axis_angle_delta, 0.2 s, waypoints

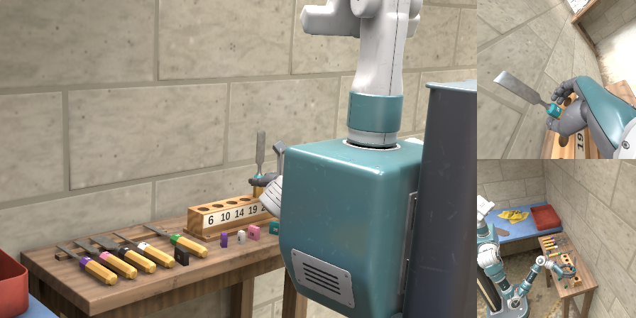R 558 -301 106, 98 -10 -17, -11 -99 -6, 33, tips 14 23 124, 24 71 125, 6 71 125, -10 41 62, -21 39 56. Base. Camera -448 724 502, 71 -67 -24, -68 -74 5

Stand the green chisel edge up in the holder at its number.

position: -0.2 0.0 0.0; rotation: -0.73 0.68 -0.08 0.6; gripper: 3.3; thumb: 0.0 0.0 0.0; index: 0.0 0.0 0.0; middle: 0.0 -0.1 0.0; ring: 0.0 -0.1 0.4; little: 0.1 -0.1 0.2
base: 0.0 -0.1 0.0
